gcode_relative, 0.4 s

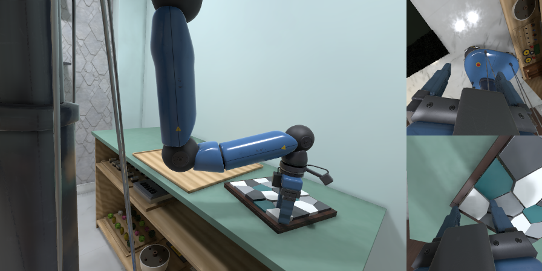R 89 -566 800, 0 0 -100, 95 -32 0, 64. L 321 225 817, 0 0 -100, 0 -100 0, 94. Base. Camera -441 -262 1133, 97 -8 -23, -6 -99 11

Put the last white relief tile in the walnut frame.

T1 G91 G1 X-0.1 Y-0.1 Z-2.7 A0.0 B0.0 C0.0 S79.1
